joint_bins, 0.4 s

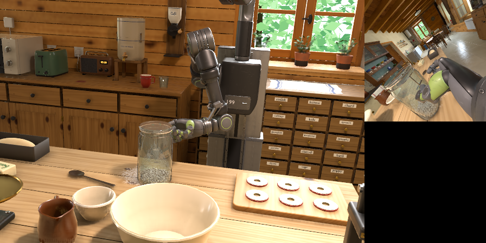R joints 133 0 24 131 72 97 74, 433 -204 141, 94 -31 -18, -31 -95 0, 25, tips 19 23 97, 20 78 97, 6 50 71, -12 46 64, -26 44 58. Torso joints 761. Camera 1614 49 558, -94 -17 -29, -20 98 5

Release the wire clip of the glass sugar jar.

122 130 116 110 119 118 119 68 128 129 128 128 127 128 128 128 127 128 129 128 129 129 128 128
